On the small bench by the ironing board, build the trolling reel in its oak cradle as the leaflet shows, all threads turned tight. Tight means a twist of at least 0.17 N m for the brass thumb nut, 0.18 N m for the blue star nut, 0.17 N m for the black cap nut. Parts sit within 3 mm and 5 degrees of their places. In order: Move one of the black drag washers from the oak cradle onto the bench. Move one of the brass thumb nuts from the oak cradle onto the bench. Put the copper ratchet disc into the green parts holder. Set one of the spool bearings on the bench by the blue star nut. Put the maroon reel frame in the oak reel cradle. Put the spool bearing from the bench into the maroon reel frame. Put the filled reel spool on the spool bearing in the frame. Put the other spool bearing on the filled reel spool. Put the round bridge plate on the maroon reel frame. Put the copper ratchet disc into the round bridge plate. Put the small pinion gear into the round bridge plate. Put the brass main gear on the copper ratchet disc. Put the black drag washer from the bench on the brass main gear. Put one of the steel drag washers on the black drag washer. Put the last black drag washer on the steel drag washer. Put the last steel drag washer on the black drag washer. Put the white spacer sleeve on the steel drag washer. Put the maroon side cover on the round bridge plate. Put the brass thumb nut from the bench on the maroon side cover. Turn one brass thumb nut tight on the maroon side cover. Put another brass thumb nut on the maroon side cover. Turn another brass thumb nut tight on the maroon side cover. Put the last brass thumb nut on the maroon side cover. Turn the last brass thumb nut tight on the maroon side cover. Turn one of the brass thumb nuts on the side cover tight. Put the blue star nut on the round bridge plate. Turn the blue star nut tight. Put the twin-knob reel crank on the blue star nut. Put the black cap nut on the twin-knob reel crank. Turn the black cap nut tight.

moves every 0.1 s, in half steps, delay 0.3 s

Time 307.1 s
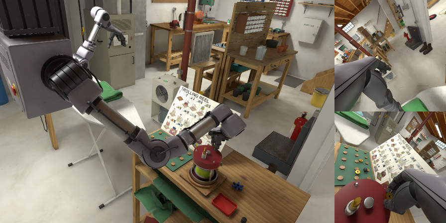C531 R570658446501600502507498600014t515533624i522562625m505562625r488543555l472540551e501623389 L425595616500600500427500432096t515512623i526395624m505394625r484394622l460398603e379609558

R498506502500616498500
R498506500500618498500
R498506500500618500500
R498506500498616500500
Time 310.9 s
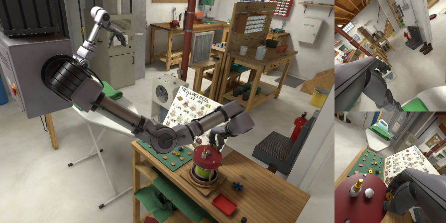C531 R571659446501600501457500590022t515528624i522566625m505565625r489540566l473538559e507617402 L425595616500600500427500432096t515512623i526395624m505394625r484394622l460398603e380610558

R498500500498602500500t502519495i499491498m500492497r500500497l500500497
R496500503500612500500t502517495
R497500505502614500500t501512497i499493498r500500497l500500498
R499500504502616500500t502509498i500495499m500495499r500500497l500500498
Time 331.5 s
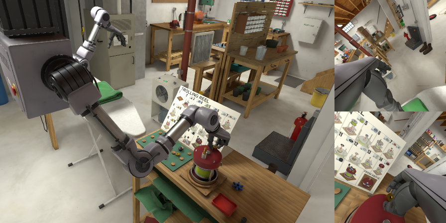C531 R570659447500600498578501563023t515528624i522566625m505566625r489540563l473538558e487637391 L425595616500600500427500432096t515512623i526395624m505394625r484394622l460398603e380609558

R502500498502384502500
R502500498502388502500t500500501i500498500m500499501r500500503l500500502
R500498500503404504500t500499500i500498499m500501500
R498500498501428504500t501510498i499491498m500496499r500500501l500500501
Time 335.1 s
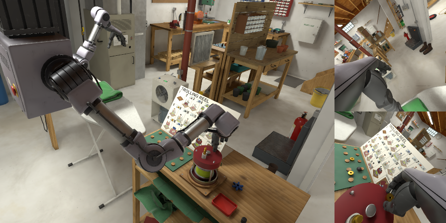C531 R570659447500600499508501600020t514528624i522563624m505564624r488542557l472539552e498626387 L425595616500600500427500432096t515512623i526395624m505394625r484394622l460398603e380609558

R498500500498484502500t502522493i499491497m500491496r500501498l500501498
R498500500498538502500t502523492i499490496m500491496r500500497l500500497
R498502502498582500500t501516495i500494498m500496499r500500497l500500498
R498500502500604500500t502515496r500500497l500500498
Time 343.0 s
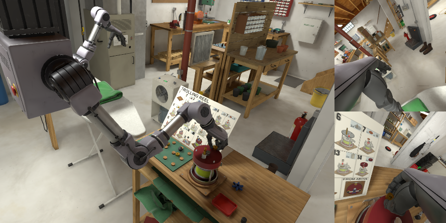C531 R571660447500600500600500502014t515533623i522561624m505563625r489540564l473538557e482642406 L425595616500600500427500432096t515512623i526395624m505394625r484394622l460398603e380609558

R500502500500594500500t503526490i499488496m500485494r500500497l500500498
R500502500498588500500t503525490i499489496m500486494l500501498
R498502500498568500500t503523491i499490497r500501497l500501498
R498502498498542500500t502521492m500487495l500501498
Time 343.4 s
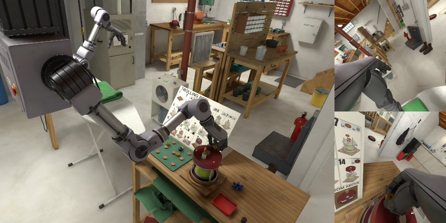C531 R571660447500600501592501462013t515533623i522560624m505562625r489540561l473538555e482641415 L425595616500600500427500432096t515512623i526395624m505394625r484394622l460398603e380609558

Rt502520493i499491497r500501498l500501498
Rt502519493m500488495r500501498
R498502500t502518493i499491497l500501499
Rt502514496i500494498m500491497
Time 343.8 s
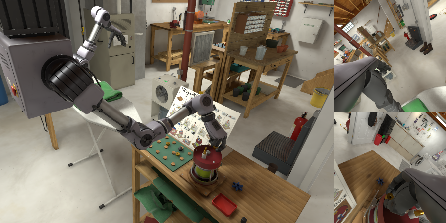C531 R571659447500600500569500428014t515533623i522560625m505563625r488541558l473539552e485635427 L425595616500600500427500432096t515512623i526395624m505394625r484394622l460398603e380610558

Rt500505499i500498499m500497499r500500501
Rt500499500i500501500m500501500l500499501
hold
Rt500499500m500501500
Rt500499500i500501500
Rt500497500i500503500m500503500
Rt500497500m500503500
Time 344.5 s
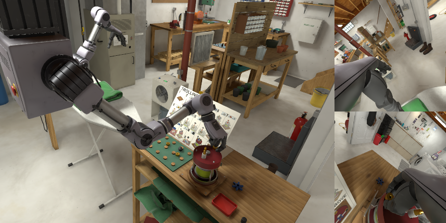C531 R571659447500600500569500428018t515531624i522562625m505565625r488542557l473539552e485635427 L425595616500600500427500432096t515512623i526395624m505394625r484394622l460398603e380609558

Rt500497500i500503500m500503500
Rt500497500
Rm500502500
hold
Rt500498501i500503501m500500501r500498509l500499508
Rt500502500i500501500m500499500l500499507
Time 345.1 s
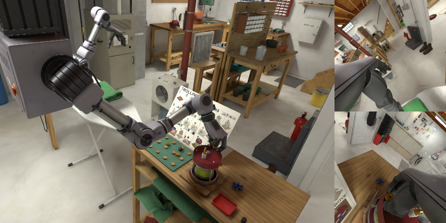C531 R571660447500600500569500428024t515527623i522565625m505567625r488542557l473539552e485635427 L425595616500600500427500432096t515512623i526395624m505394625r484394622l460398603e380609558

Rt501507499i500498499m500497499r500499505l500500504
R500502500500496500500t501510498i500495499m500495498r500501498l500500498
R500502500500476500500t501508498i500496499m500496499r500500497
R500502500500450500500t500495501i500503501m500501501r500500502l500499502
R498502498502422500500t499493502l500500503
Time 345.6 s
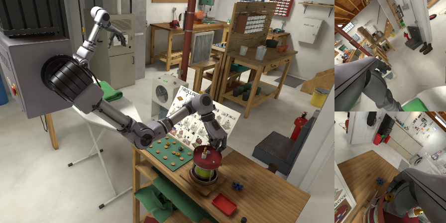C531 R571659447500600500569500428024t515528624i522566625m505567625r489540565l473538558e485635427 L425595616500600500427500432096t515512623i526395624m505394625r484394622l460398603e380609558

R498500498502408500500t499492502i500505501m500502501
R498502498500412500500i500501500m500502501
R498502500500428500500t499499501i500499500m500499500
R498502500500460500500t499505500i500495500m500495500
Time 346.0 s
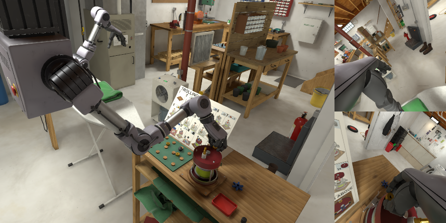C531 R571660447500600500589500454021t516530623i522566625m505566625r489540565l473537558e483639420 L425595616500600500427500432096t515512623i526395624m505394625r484394622l460398603e380609558

Rt499506500
R500504500502498500500t499506500i500495500m500495500
R500504498t500502500i500499500m500499500
Rt501511497i500496499m500495498r500500499l500500499
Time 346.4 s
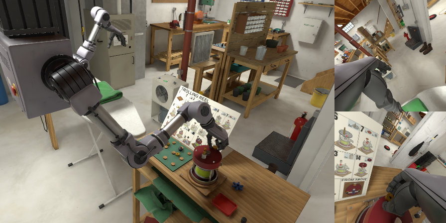C531 R571659447500600499600500502023t516527625i522566625m505566625r489540566l473538559e482641407 L425595616500600500427500432096t515512623i526395624m505394625r484394622l460398603e380609558

R500504498500504500500t502521492i499492497m500491495r500500497l500500497
R500504498500526500500t502523491i499491496m500489494
R502504500500552500500t501521492i499491497m500488495r500500497
R502502500498578500500t501521492i499491497m500487495r500500497l500500498
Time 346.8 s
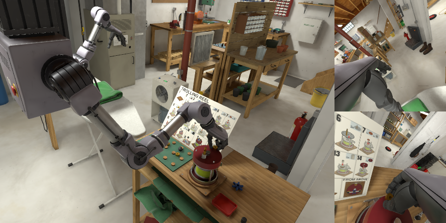C531 R571659447500600500600500503017t515530625i522562625m505563626r489540566l473538559e482641406 L425595616500600500427500432096t515512623i526395624m505394625r484394622l460398603e380609558

R502502498498594500500t503524491i499490497m500485494l500500498
R500502498498590500500t505524491r500500497l500500498
R498502498498572500500t505523491i499491497r500501497l500501498
R498502498498542500500t505522492i499492497m500485494l500501498
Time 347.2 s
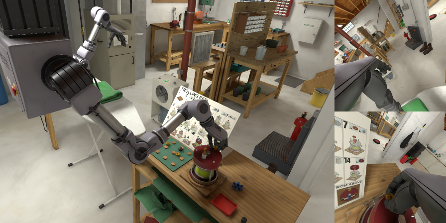C531 R571659447500600500596501471014t514533624i522560624m505563625r489540562l473538556e482641415 L425595616500600500427500432096t515512623i526395624m505394625r484394622l460398603e380610558

Rt504521492m500486494r500501498l500501498
Rt504520493i499493498m500486495r500501498l500501498
Rt504519493
Rt503514495i500495498m500490496
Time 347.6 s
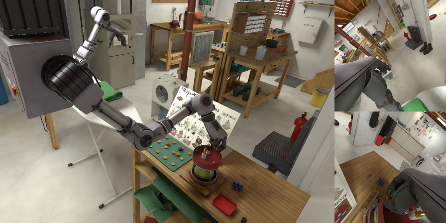C531 R571659447500600500570500429013t514533624i522559624m505564625r488541558l473539553e485635427 L425595616500600500427500432096t515512623i526395624m505394625r484394622l460398603e380609558

Rt501505499i500498499m500497499r500500501
Rt499500500i500500499m500501500l500499501
Rt499500500i500501500
Rt500499500m500501500
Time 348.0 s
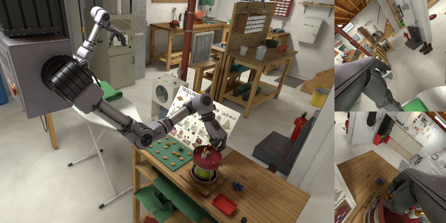C531 R571659447500600500569500428013t515533624i522559625m505563625r488542556l472539552e485635427 L425595616500600500427500432096t515512623i526395624m505394625r484394622l460398603e380609558

Ri500501500m500501500
Rt500497500i500503500m500503500
R498502500t500497500m500503500
R498502500t500496500m500503500
Rm500503500
hold
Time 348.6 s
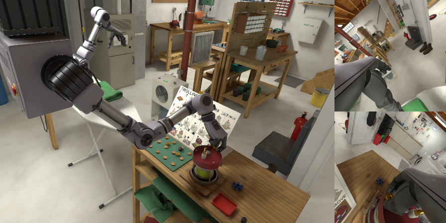C531 R571659447500600500569500428018t514531624i522562624m505566625r488542557l473538552e485635427 L425595616500600500427500432096t515512623i526395624m505394625r484394622l460398603e380609558

hold
Rt499498500
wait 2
R500502500500474500500t501499501i500503501m500498501r500498509l500499507
R500502500500446500500t501503500i500501501m500499500r500498508
R497502496500420500500t502508499i500498500m500497499r500499504l500500503
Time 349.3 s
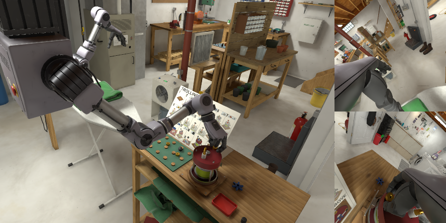C531 R571659447500600500569500428024t514528624i522564625m505569625r488542557l473538552e485635427 L425595616500600500427500432096t515512623i526395624m505394625r484394622l460398603e380609558

R498504498500406500500t500509498m500497499r500500497l500500498
R498502498502414500500t499497500i500502500m500499500r500500501l500500501
R498502498502430500500t499495501i500500501r500500503
R497500496500460500500i500497500m500497500
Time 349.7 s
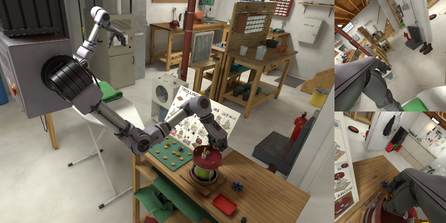C531 R571659447500600500589500455022t516530624i522565625m505568625r489540565l473538559e483639420 L425595616500600500427500432096t515512623i526395624m505394625r484394622l460398603e380609558

R498502498500484500500m500496501
R500502500i500495500
Rt500505499i500498499m500499499
Rt501517495i499492497m500494496r500500498l500500498
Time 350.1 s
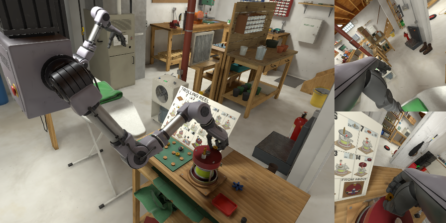C531 R571659447500600499600500501021t516529624i522564626m505566625r489540566l473538559e482642406 L425595616500600500427500432096t515512623i526395624m505394625r484394622l460398603e380609558

Rt502528490i499487495m500489494r500500497
Rt503529488i499486494m500487494l500500497
R500500500500504500500t503525490i499487495m500488495r500500497
R502500498500526500500t503526489i499487495m500486494r500500497l500500498
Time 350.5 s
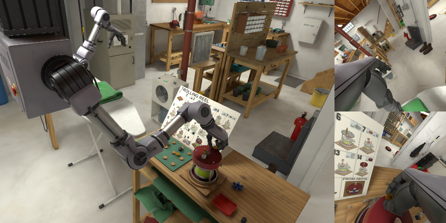C531 R571660447500600500600500503015t515531623i522560625m505563624r489540565l473538559e482642405 L425595616500600500427500432096t515512623i526395624m505394625r484394622l460398603e380609558

R502500498500552500500t503526489m500485494l500500498
R502502498500578500500i499487495r500500497l500500498
R499502496498592500500t502525490i499488496l500500498
R497502496498590500500t503523491i499489496r500501497l500501498
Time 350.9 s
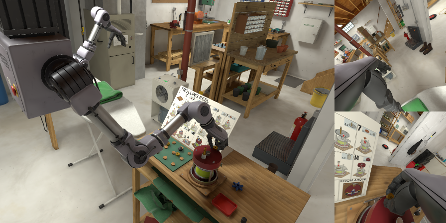C531 R571660447500600500600500491012t516534623i521558624m505564624r489540561l473538556e482642407 L425595616500600500427500432096t515512623i526395624m505394625r484394622l460398603e380609558

R497502496498572500500t504522492i499491497m500485494l500501498
R495504497498540500500t503519493i500494498m500488496r500501498l500501498
R493506497498518502500t501516494i500498499m500489496r500501498
R493506495t498510497i500497500m500489497l500501499
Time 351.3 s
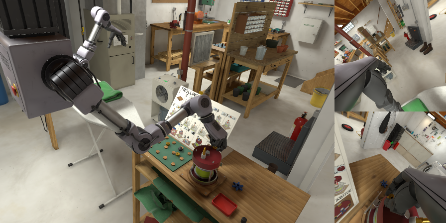C531 R572659447500600501577500437008t516536623i521554623m505564624r488541558l473538553e484638423 L425595616500600500427500432096t515512623i526395624m505394625r484394622l460398603e380609558

R493506495498502502500t497508498i500498500m500490497r500501499
Rl500501499
R493508497t497506497i500499499m500491497r500501500l500501499
Rt497504498i500500499m500494498
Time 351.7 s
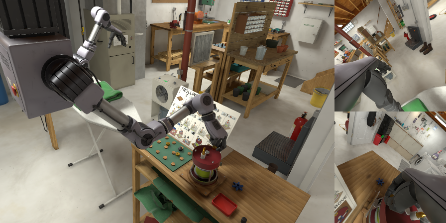C531 R572659447500600500569500428003t518539622i521551623m505563625r488542556l472539552e486635427 L425595616500600500427500432096t515512623i526395624m505394625r484394622l460398603e380609558

Rt499501499i500501500m500498499l500500501
Rt500501500m500501500r500499500l500499501
Rt500500501
Rt500499500i500501500
Rm500501500
Rt499496500i500503500m500503500
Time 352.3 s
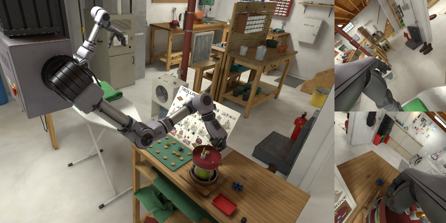C531 R572659447500600500569500427006t519538623i521552623m505565625r488542556l472540552e486635427 L425595616500600500427500432096t515512623i526395624m505394625r484394622l460398603e380609558

Rt497491501i501510501m500506500r500499503l500499502
Rt496489502i501514502m500506501r500499505l500499504
Ri501515502m500505501r500499505l500498505
Rt498497500i501511501m500501500r500499506l500499505
Rt499498500i500502500r500499505l500500504
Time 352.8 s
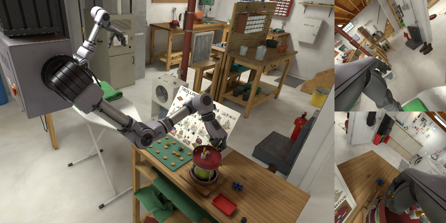C531 R571659447500600500569500427013t518534623i521556623m505568625r488542556l473539552e485635427 L425595616500600500427500432096t515512623i526395624m505394625r484394622l460398603e380609558

Rt499499500i500499500m500499500r500500505l500500503
Ri500496500m500496500
Ri500497500r500500501
R500502500500496500500t500505499m500498499
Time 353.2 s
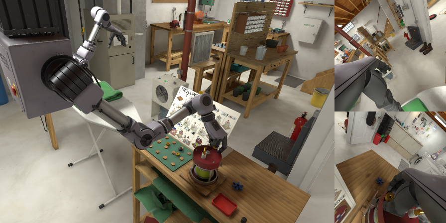C531 R571659447500600500569500427029t516527624i523571625m505571625r489540564l473537558e485635427 L425595616500600500427500432096t515512623i526395624m505394625r484394622l460398603e380609558

R500502500500474500500t501512498i500495499m500496499r500500497l500500498
R498502500500448500500t501516496i500494498m500495498
R498502498500422500500t501511497i500495499r500500497l500500497
R500502498500406500500t499492501i500503501m500501501r500500502l500500501
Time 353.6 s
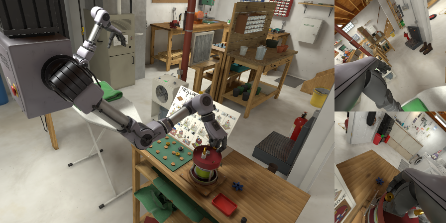C531 R571659447500600500569500428025t515528624i522568625m505568625r489540566l473537560e485635427 L425595616500600500427500432096t515512623i526395624m505394625r484394622l460398603e380609558

R499500496500414500500t498489502l500500502
R499500496502430500500t497492502i500503501m500503501
R498502498502460500500t498497501i500497501
R498502500i500496500m500501500
